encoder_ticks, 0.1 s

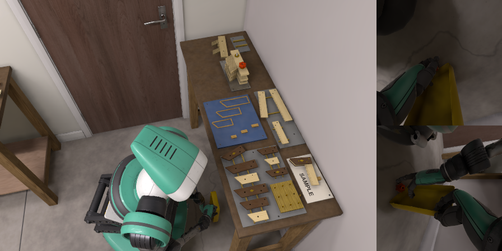R joints 39 -1 -64 44 -54 13 -1, 404 151 202, 62 30 -72, -40 92 3, 0, tips 15 40 124, 23 52 124, 6 51 124, -10 43 56, -22 42 51. L joints 30 20 -60 46 -37 -22 -63, 379 236 102, 84 23 -49, 43 26 86, 30, tips 55 -104 74, 26 -144 97, 5 -154 102, -16 -76 125, -39 -72 108. Torso joints 7. Base. Camera 422 -499 2033, -14 57 -81, 98 17 -4
2493,2037,1318,2551,1429,2197,2038,0,15,40,124,23,52,124,6,51,124,-10,43,56,-22,42,51,2387,2274,1364,2572,1628,1796,1326,30,55,-104,74,26,-144,97,5,-154,102,-16,-76,125,-39,-72,108,7,0,0,2048

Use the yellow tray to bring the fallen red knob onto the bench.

2493,2034,1324,2542,1431,2201,2032,0,21,77,104,20,39,118,4,33,113,-10,43,56,-21,42,51,2399,2245,1371,2515,1593,1815,1352,30,55,-104,74,26,-144,97,5,-153,102,-14,-65,122,-36,-63,107,7,0,0,2048
